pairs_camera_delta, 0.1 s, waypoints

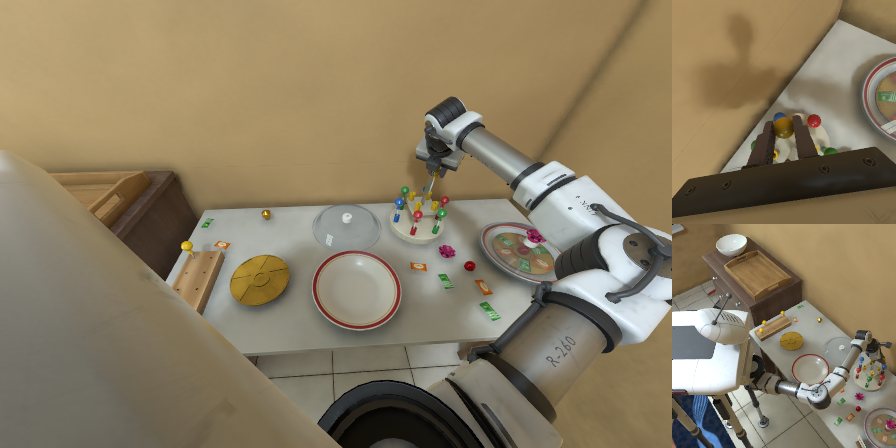R 304 -158 674, 33 28 90, 79 44 -43, 25. Base. Head 34 44. Camera 1332, 0 -72 -69

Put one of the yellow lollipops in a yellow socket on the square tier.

position x=-1 y=+5 z=+5 grip=-5 | base forward=+0 left=+0 turn_left=+0.0 | head pan=-0.4 tilt=+0.1
